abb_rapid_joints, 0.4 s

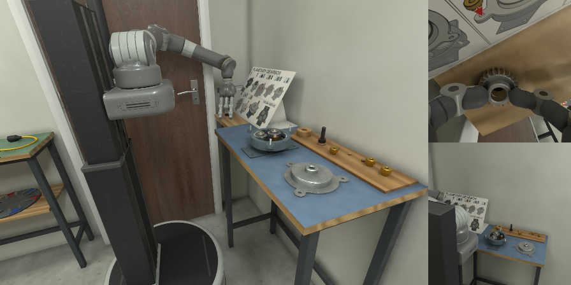R joints -86 79 -64 85 -84 -79 -35, 476 449 10, -2 -3 -100, -42 -91 4, 22, tips 0 -25 158, 30 102 173, 0 21 160, -30 103 173. Torso joints 863. Camera 176 -758 372, 15 90 -41, 98 -19 -7
MoveAbsJ [-85.7,78.7,-64.2,84.9,-84.3,-79.3,-35.1], vmax, fine, tool0;
g_MoveTo 22.1;
Set_thumb [0.0,-24.7,157.6];
Set_index [30.3,102.3,173.1];
Set_middle [0.0,20.8,159.7];
Set_ring [-30.3,102.8,172.8];
Set_torso [863.0];

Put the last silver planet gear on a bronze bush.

MoveAbsJ [-85.8,78.4,-64.3,85.0,-84.4,-79.5,-35.0], vmax, fine, tool0;
g_MoveTo 7.4;
Set_thumb [0.0,-8.3,148.8];
Set_index [30.3,98.9,175.1];
Set_middle [0.0,-5.2,144.6];
Set_ring [-30.3,99.1,175.0];
